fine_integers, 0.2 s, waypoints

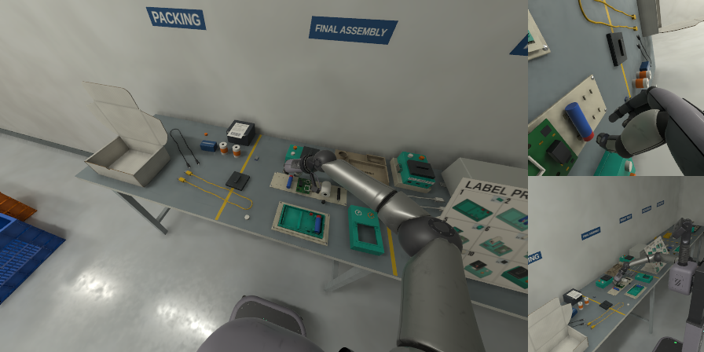R 608 55 66, 41 0 -91, 0 100 0, 11, tips 13 23 104, 13 56 105, 6 36 62, -8 34 55. Base. Camera 125 22 620, 61 19 -77, 30 -95 0
60784,5476,6590,18,27140,11,1082,1256,2280,10410,1270,5605,10516,568,3638,6212,-845,3370,5516,0,0,0

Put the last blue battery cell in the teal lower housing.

60815,5576,5935,13,27088,41,1113,1245,2342,10409,1270,5555,10508,564,3646,6231,-847,3369,5526,-59,-15,-1
